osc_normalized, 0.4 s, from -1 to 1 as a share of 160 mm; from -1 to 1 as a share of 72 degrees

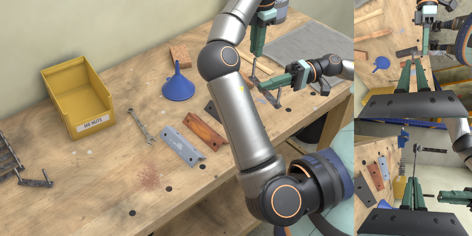R 410 35 190, -1 100 1, 1 -1 100, 2. L 457 40 287, 0 0 -100, -100 -9 0, 12. Camera -306 560 959, 66 -24 -71, -38 -92 -4

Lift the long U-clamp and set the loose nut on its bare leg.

[0.000, 0.000, 0.000, 0.000, 0.000, 0.000, 1.00, 0.004, -0.004, -0.053, 0.000, 0.000, 0.000, 1.00]
